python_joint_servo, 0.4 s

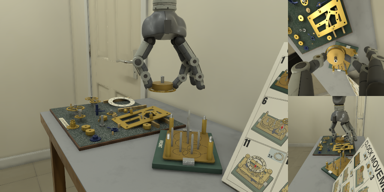R joints -28 37 -22 101 5 53 6, 608 108 163, 0 1 -100, 92 -40 0, 51, tips 0 -39 176, 30 94 177, 0 35 178, -30 94 177. Torso joints 879. Base. Camera 267 -438 267, 45 86 -22, 89 -46 1
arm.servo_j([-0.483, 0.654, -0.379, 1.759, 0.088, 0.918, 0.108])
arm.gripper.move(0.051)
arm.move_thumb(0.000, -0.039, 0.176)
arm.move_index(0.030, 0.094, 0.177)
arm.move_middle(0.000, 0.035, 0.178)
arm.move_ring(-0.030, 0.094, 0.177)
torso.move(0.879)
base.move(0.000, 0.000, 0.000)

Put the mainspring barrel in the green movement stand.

arm.servo_j([-0.399, 0.693, -0.436, 1.683, 0.116, 0.978, 0.179])
arm.gripper.move(0.036)
arm.move_thumb(0.000, -0.026, 0.173)
arm.move_middle(0.000, 0.015, 0.173)
